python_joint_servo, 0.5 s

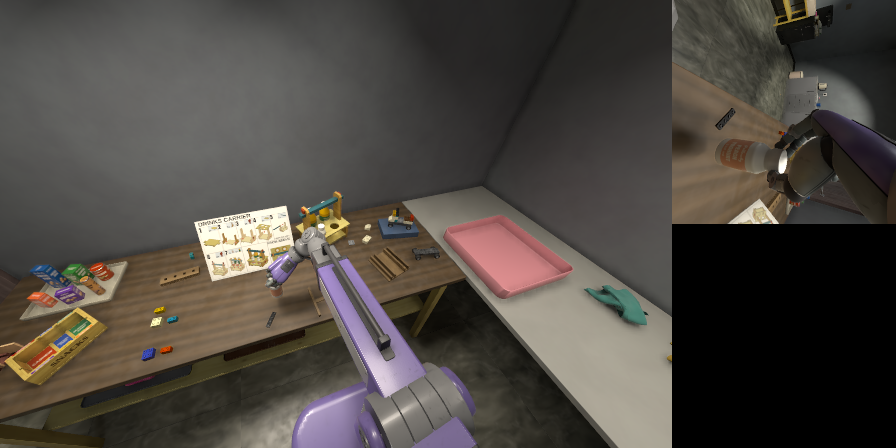R joints -5 82 46 54 -87 -154, 566 216 179, 44 51 -74, -76 65 0, 27, tips 16 23 122, 24 65 123, 6 65 122, -7 29 65, -16 31 56. Torso joints 691. Base. Camera 36 145 897, 70 -23 -67, -31 -95 0
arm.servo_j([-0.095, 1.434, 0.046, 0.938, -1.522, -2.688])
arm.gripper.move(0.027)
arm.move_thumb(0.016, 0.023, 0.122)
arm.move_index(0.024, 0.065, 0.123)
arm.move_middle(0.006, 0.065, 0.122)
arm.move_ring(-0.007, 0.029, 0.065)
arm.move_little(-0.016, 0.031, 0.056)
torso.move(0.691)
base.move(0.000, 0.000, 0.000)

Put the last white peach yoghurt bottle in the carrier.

arm.servo_j([-0.094, 1.434, 0.048, 0.938, -1.522, -2.689])
arm.gripper.move(0.012)
arm.move_thumb(0.017, 0.045, 0.115)
arm.move_index(0.022, 0.054, 0.120)
arm.move_middle(0.006, 0.055, 0.119)
arm.move_ring(-0.009, 0.029, 0.063)
arm.move_little(-0.016, 0.031, 0.057)
